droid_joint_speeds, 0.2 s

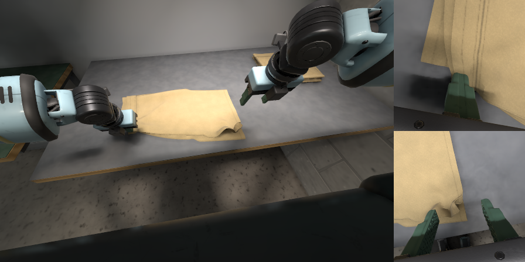R joints 139 54 -99 122 83 -81 68, 500 -232 951, 34 1 -94, 0 -100 -1, 60. L joints 129 41 -113 111 67 -65 76, 554 192 818, 37 0 -93, -1 -100 0, 0. Torso joints 352. Base. Head -9 54. Camera 205 -11 1242, 58 -9 -81, -15 -99 0

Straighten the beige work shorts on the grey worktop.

[0.00, 0.00, 0.00, 0.00, 0.00, 0.00, 0.00, 0.45, -0.01, 0.02, 0.00, -0.02, 0.00, 0.02, -0.04, 1.00, 0.000, 0.000, 0.000, 0.00, 0.00, 0.00]
